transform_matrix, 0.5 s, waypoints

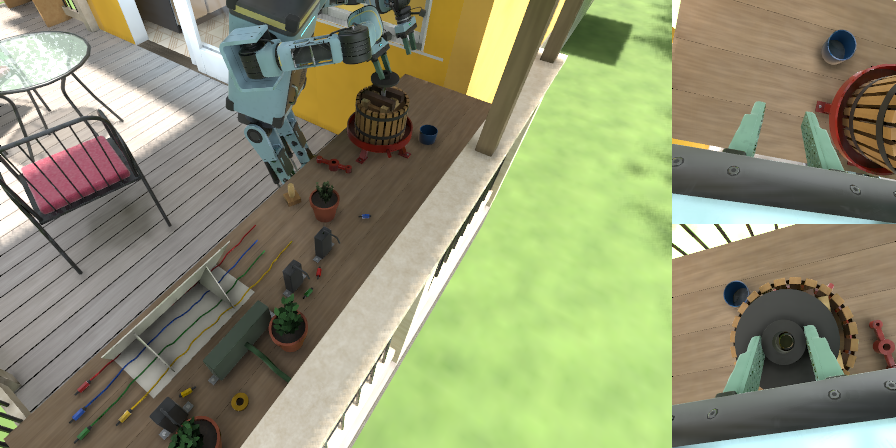R 418 64 354, 47 -17 -87, -33 -94 0, 43. L 487 355 318, 40 -14 -91, -32 -95 0, 40. Base. Camera 601 -1367 1168, -16 60 -78, 97 26 0
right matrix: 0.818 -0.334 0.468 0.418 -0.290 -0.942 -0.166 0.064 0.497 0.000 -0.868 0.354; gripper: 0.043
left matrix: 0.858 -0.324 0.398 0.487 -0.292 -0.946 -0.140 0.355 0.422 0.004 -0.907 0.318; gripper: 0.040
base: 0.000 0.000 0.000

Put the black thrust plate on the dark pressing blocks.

right matrix: 0.816 -0.335 0.471 0.418 -0.290 -0.942 -0.167 0.064 0.500 0.000 -0.866 0.324; gripper: 0.033
left matrix: 0.858 -0.324 0.398 0.487 -0.293 -0.946 -0.140 0.355 0.422 0.004 -0.906 0.318
